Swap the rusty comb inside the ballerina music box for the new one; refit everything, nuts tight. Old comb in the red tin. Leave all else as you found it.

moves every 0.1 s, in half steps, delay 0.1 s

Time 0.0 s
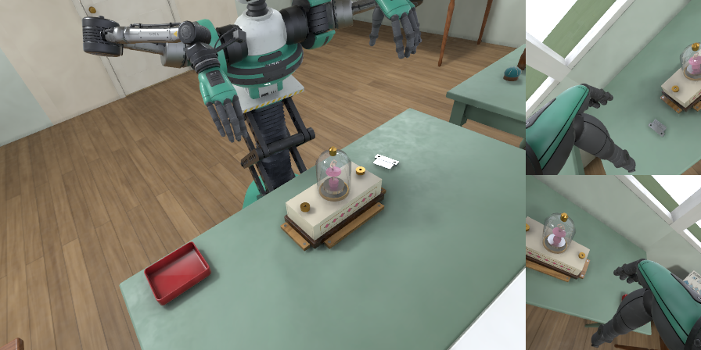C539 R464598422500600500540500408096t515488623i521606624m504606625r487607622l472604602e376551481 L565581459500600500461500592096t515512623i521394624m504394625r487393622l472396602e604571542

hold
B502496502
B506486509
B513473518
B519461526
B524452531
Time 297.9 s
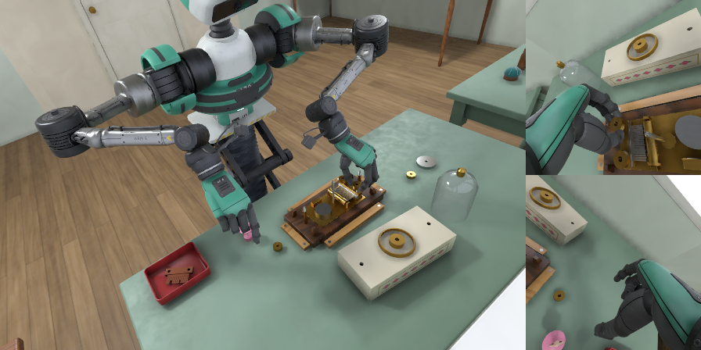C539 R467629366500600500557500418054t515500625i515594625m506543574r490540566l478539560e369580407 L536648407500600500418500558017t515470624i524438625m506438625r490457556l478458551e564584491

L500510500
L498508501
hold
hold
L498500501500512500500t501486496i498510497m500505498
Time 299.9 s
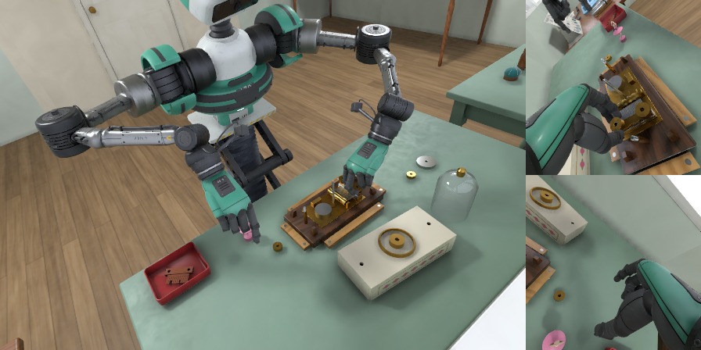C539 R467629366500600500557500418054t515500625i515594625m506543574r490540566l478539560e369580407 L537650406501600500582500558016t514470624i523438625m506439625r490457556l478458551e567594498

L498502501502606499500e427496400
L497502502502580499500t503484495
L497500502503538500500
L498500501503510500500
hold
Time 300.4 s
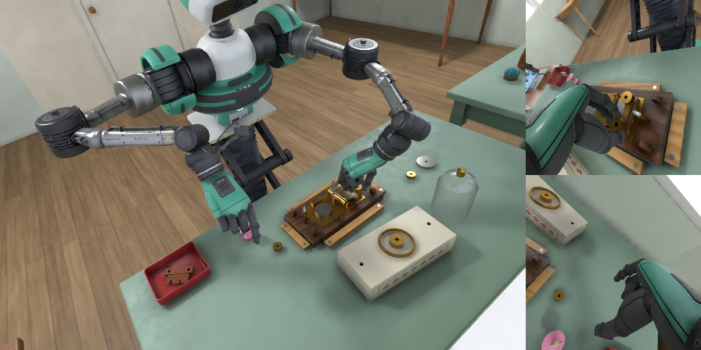C539 R467630366500600500557500418054t515500625i515594625m506543574r490540566l478539560e369580407 L536650406499600500598500479016t515471624i523439625m506440624r490457556l478458551e554594480

hold
Lt501484495i499509497m500503498
Lt500492498i500504499m500502499
L497500502500496500500t500501500i499500500m500500501
L497500502500492500500i500499500m500499500
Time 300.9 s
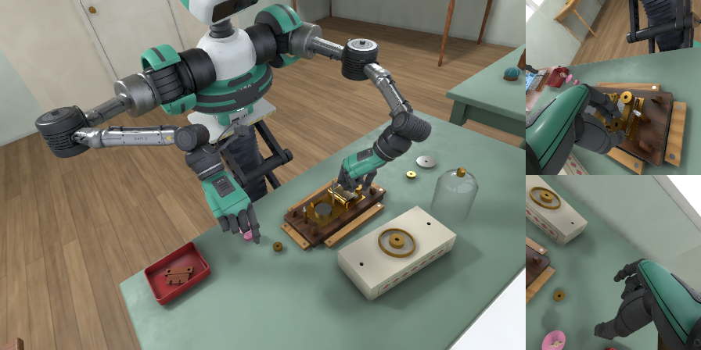C539 R467629366500600500557500418054t515500625i515594625m506543574r490540566l478539560e369580407 L536650406500600500598500479017t515472624i524439625m506440624r490457556l478458551e553594479

L498500501500488500500t500501500i500498500m500498500
L500500500500468500500t501501500i500497500m500497500
L502500499500444500500t501502500i500496500m500496500
L503498500500420500500e556496576
L501498502499404498500
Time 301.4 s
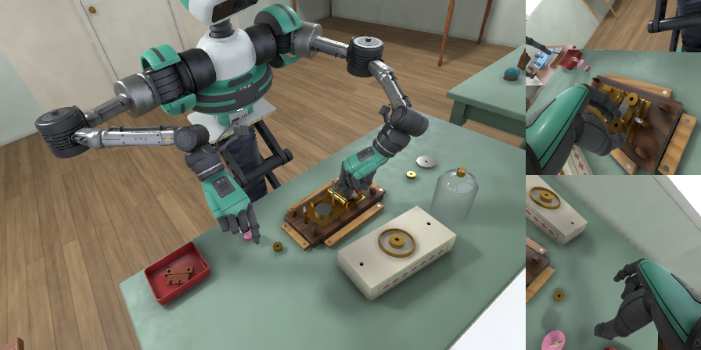C539 R467629366500600500557500418054t515500625i515594625m506543574r490540566l478539560e369580407 L536650406500600500600500509025t515476625i523435625m506436625r490457556l478458551e559596485

L501498502499396498500t500499499i500498500m500498500r500501502l500501501
L501498502498396501500t500498500r500502506l501502505e541476576
L502496499498404501500m500498501r500501505l500501504
L500498500498414501500t499499500r500501503l500500504
L500498500498418501500r500500502l500501504
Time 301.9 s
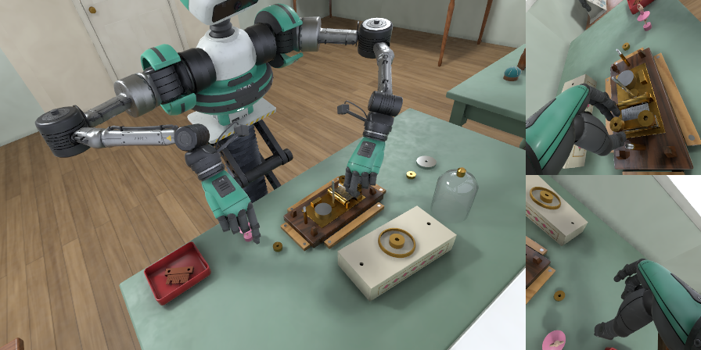C539 R467629366500600500557500418054t515500625i515594625m506543574r490540566l478539560e369580407 L537650406500600501556499583026t516474625i523433625m506433625r490459561l478460555e570590505

L500500500498418501500r500500502l501501504
L500498500500418500500r500500502
L500498500500412500500r500500502
L500500500500404500500r500500502l500500501
L502500499500398500500
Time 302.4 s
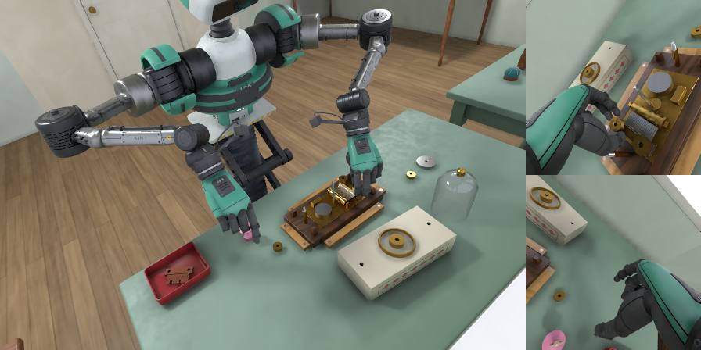C539 R467629366500600500557500418054t515500625i515594625m506543574r490540566l478539560e369580407 L536650407500600500484500599026t515474624i523433625m506433625r490459564l479461559e571585507

L502500499500396500500r500501501
L502498499500394497500r500501501
L500500500502394499500e452512419
L498500501502394499500
L500500503502394499500
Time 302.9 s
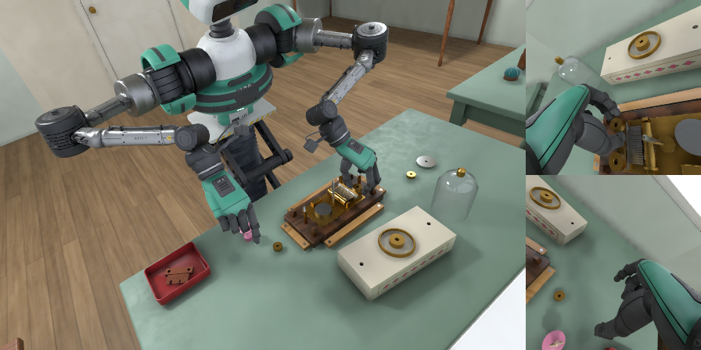C539 R467629366500600500557500418054t515500625i515594625m506543574r490540566l478539560e369580407 L537650406499600499411500546026t515474624i523433625m506433625r490460566l478461560e564589491

L498502504503394500500e436508427
L498502504503394500500e433478430
L497498502503394500500e431466434
L497498502503396500500e432470442
L498498501503426500500
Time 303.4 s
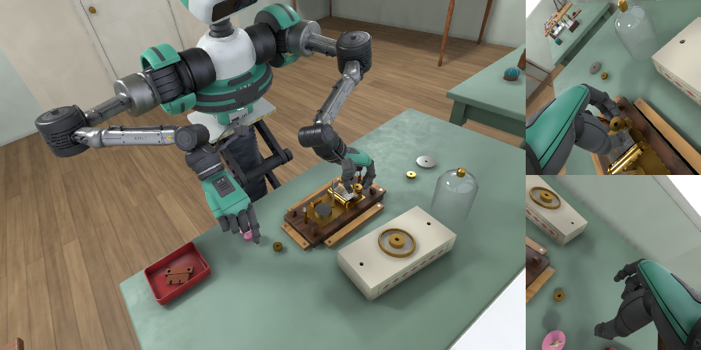C539 R467630366500600500557500418054t515500625i515594625m506543574r490540566l478539560e369579407 L536650407500600499411500455026t515474624i523433625m506433625r490460566l478461560e548588474

L500496500502466499500
L501500502500492500500
hold
hold
hold
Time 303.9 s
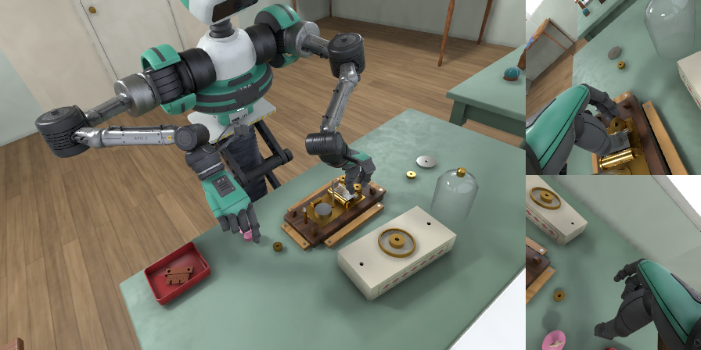C539 R467629366500600500557500418054t515500625i515594625m506543574r490540566l478539560e369580407 L537650407500600500424500435026t515474624i523433625m506433625r490460566l478461560e542586469

L500498500500502500500t500496500i500504500m500504500
L500498500500504500500t500495500i500505500m500505500
L500498500500504500500i500505500m500505500
L501498502500504500500t500501500i500505500m500506500
L501498502500506500500i500501500m500506500
L500500500500512500500t500497499i500501499m500501499e505488504
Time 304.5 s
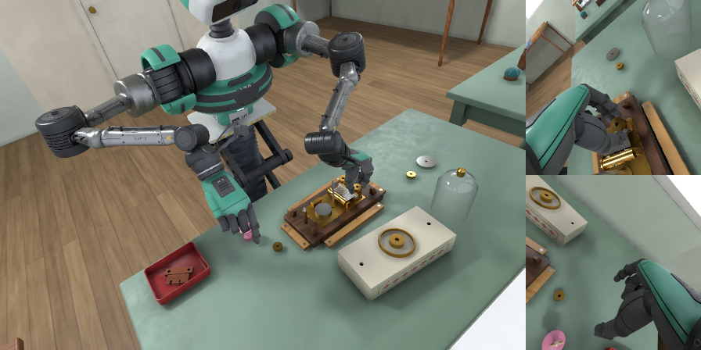C539 R467629366500600500557500418054t515500625i515594625m506543574r490540566l478539560e369580407 L537650407500600500422500437019t515472625i524437626m506438626r490460566l478461560e542586469

L500500500500548500500t501489498i500503499m500502498r500500499l501500499
L499500498500586500500t502483496i499507498m500504497r500500497l501500497
L502498499500606500500t501486496m500505498e557464550
L502498499498610501500t501486496i499509498m500506498r500500497l501500497
L502498499500612500500t502485495i499509497m499507497r500500497l501500497e559464566
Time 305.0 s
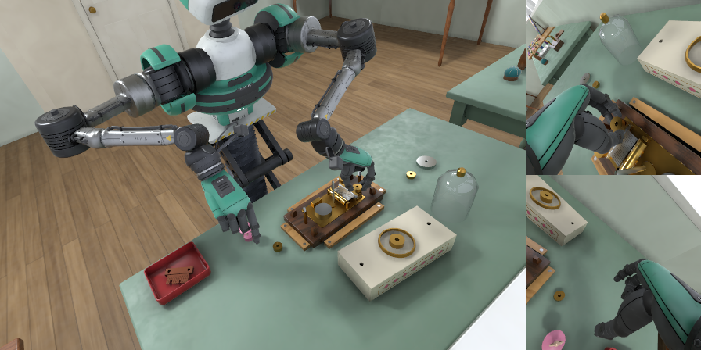C539 R467629366500600500557500418054t515500625i515594625m506543574r490540566l478539560e369580407 L537650407500600500400500495016t515470624i524437626m506439625r490460563l479461557e550580476

L500500497500612500500t502483495i499509497m499507497
L500500497500610500500r500500497l500500498
L499498498498610501500l500500498e551490579
L499498498498612501500
L499498498500610500500i498509497r500499498l500499498e532494566
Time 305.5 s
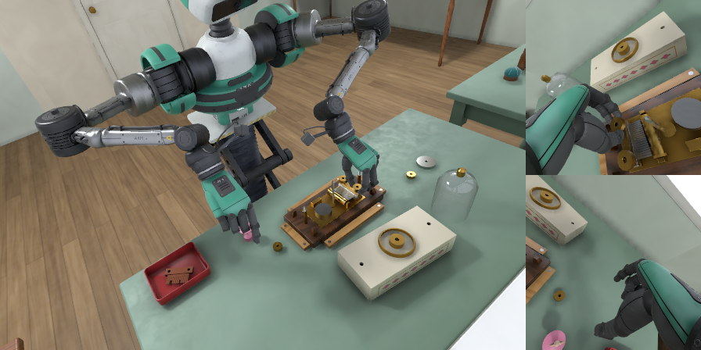C539 R467629366500600500557500418054t515500625i515594625m506543574r490540566l478539560e369579407 L537650407500600500442500581015t514470624i524438625m506440625r490460559l479461553e565575494

L497498500500596500500e518484546
L497500500498582501500
L497500500500574503500r499499499l500499499
L497498500500570500500
L496498498500568500500
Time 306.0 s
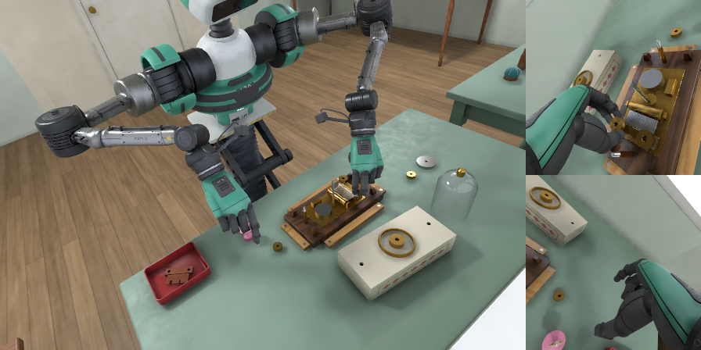C539 R467629366500600500557500418054t515500625i515594625m506543574r490540566l478539560e369579407 L537650406500600501517499599015t514470624i524438625m506440625r490459557l478459551e570573505

L497498500500568500500r500498499l500499500e506558501
L497498500498578501500e500586490
L498500501500590500500
L497500502500602500500
L497498502500608500500
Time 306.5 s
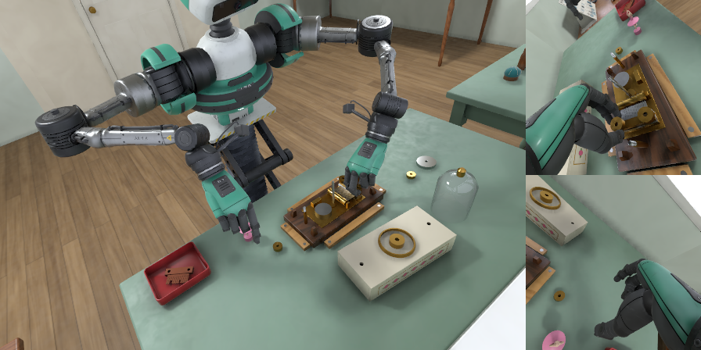C539 R467629366500600500557500418054t515500625i515594625m506543574r490540566l478539560e369579407 L537650406500600500570500571015t515470624i524438625m506440625r490457556l478458551e569588503

L497498502501612502500
L497498502501612502500
L495498503500592500500
L495498503500550500500e459492453
hold
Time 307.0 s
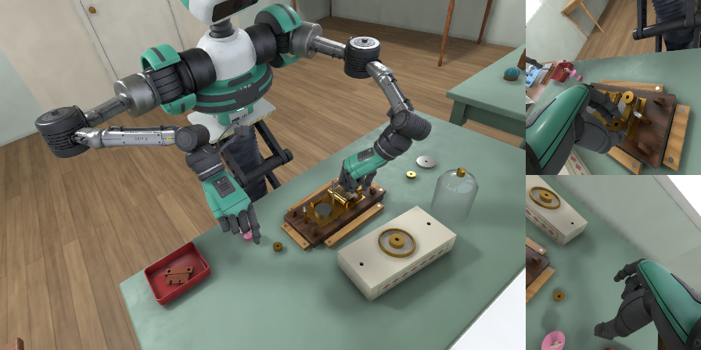C539 R467630366500600500557500418054t515500625i515594625m506543574r490540566l478539560e369579407 L536650406499600500599501486015t515470624i523438625m506441625r490457556l478458551e555594481

L500498503500502497500m501504498
hold
L498498501500500500500
hold
hold
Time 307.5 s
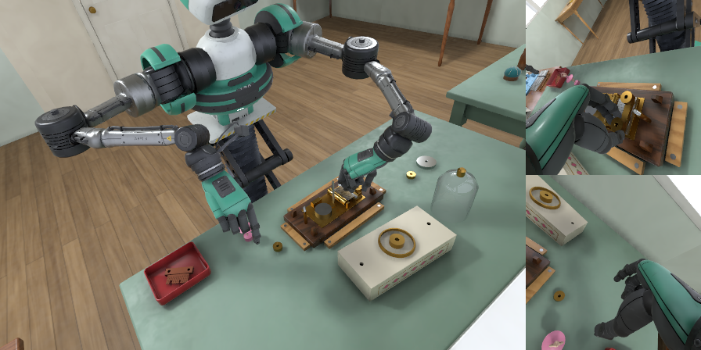C539 R467630366500600500557500418054t515500625i515594625m506543574r490540566l478539560e369579407 L536650406498600500598502479016t515471625i523439625m507441625r490457556l478458551e553593479

hold
L497498502500498497500t501488497i499505499m500503499
L497500502502496496500t500497500i500501500m500501500
L497500502500494497500t500501500i500499500m500499500
L498500504500488497500t500501500i500498500m500498500
L501500502500466497500t500501499i500497500m500497500
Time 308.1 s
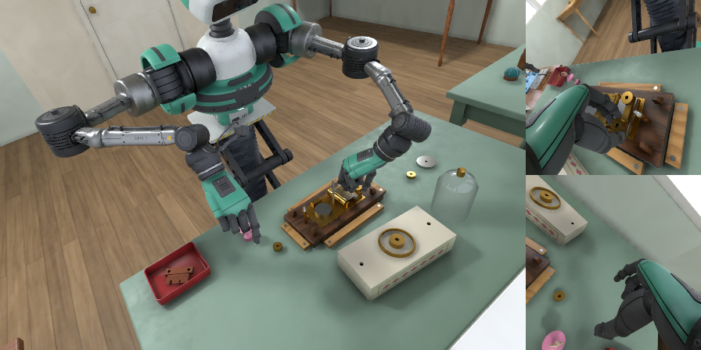C539 R467629366500600500557500418054t515500625i515594625m506543574r490540566l478539560e369579407 L536650406499600500598501481018t514473625i524439625m507440625r490457556l478458551e553593479

L503500500500442497500t501500499i500497500m500497500
L503500500499420498500t501502500i500496500m500496500e558496574
L503500500499404498500t501502500
L503498500500396500500t501501500e552478588
L501498502498394501500t500499500m500498500r500501502l500500503
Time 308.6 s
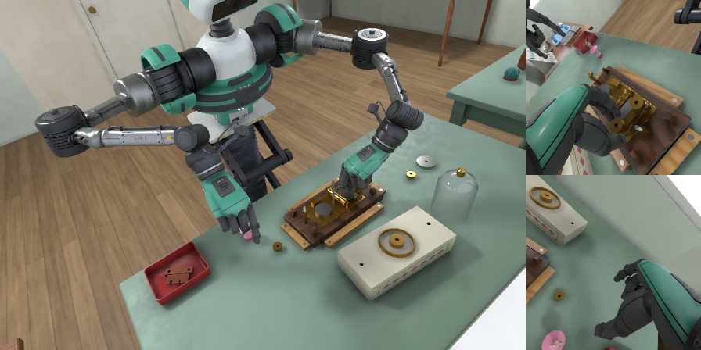C539 R467629366500600500557500418054t515500625i515594625m506543574r490540566l478539560e369579407 L536650406500600500597499526026t514476625i524434625m507436625r490457556l478458551e564592494

L500498500497404500500t500498500m500498500r500502506l501502505
L500498500497416500500r500501504l500501503
L500498500498422501500r500503504l501502504e508454521
L498498501498424501500t500499500r500502504
L498498501500424500500l501501503e499482498
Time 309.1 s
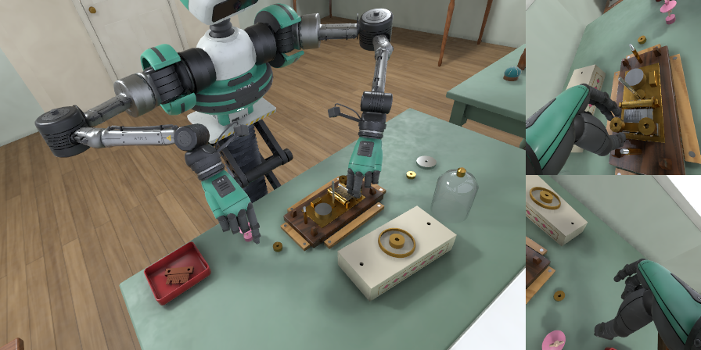C539 R467629366500600500557500418054t515500625i515594625m506543574r490540566l478539560e369579407 L537651406500600500538500593027t515475625i524433625m507433625r490459561l478460556e571583507

L500500500500418500500
L502500499500408500500r500499501l500500502
L502498499499402498500r500499501
L500498500499396498500r500499501e474502442
L500500500500394500500r500500501
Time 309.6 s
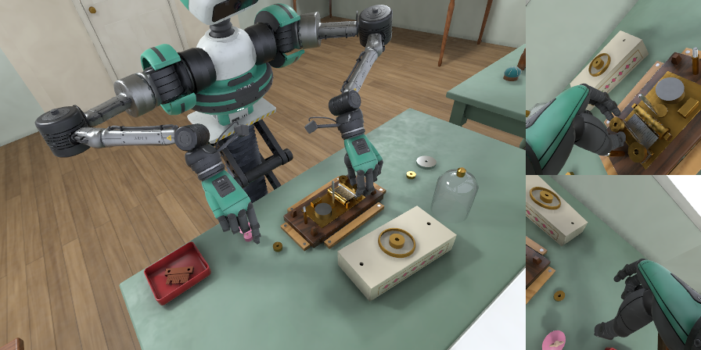C539 R467629366500600500557500418054t515500625i515594625m506543574r490540566l478539560e369579407 L537650407500600500464500593026t515474625i524433625m507433625r490460565l479461559e569582502

L500498500500394500500r500500501e455506422
L500502503502394499500
L500500503502394499500
L498500501503394500500e439522428
L497500502503394500500e435514433
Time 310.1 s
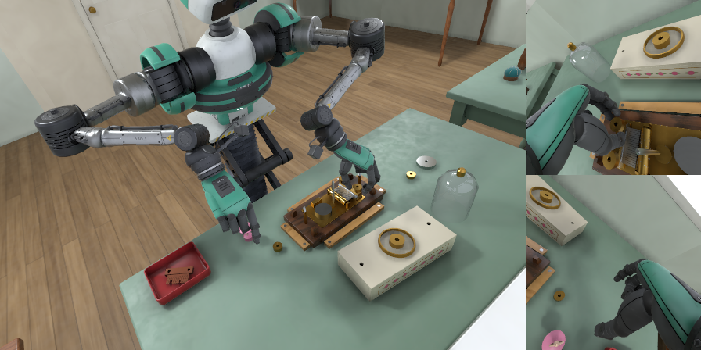C539 R467629366500600500557500418054t515500625i515594625m506543574r490540566l478539560e369579407 L537650407500600499403500525026t515474625i524433625m507433625r490460566l479461560e558585484

L497500502503394500500e435510439
L497500502503396500500e434494444
L497500502503414500500e445490460
L498496501500454500500
L500498503500486500500
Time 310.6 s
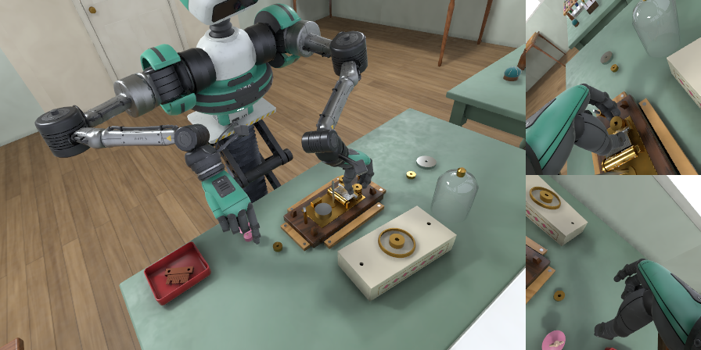C539 R467629366500600500557500418054t515500625i515594625m506543574r490540566l478539560e369579407 L536650407500600500420500440026t515474625i524433625m507433625r490460566l479461560e543586470

L501500502
hold
hold
hold
L501500502500502500500t500494500i500505500m499505500
L503498500500504500500
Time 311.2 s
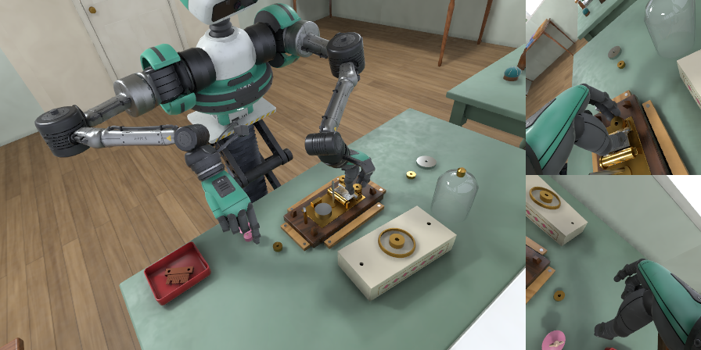C539 R467629366500600500557500418054t515500625i515594625m506543574r490540566l478539560e369579407 L536650407500600500424500435026t515474625i524433625m507433625r490460566l479461560e542586469

L502498499500506500500t500494500i500505500m500505500
L500500500500506500500t500500499i500503500m500505500
L501500502500504500500i500501499
L501500502500512500500t501493498i500503499m500501499
L500500500500548500500t502485496i499506498m500502498r500500498l500500498
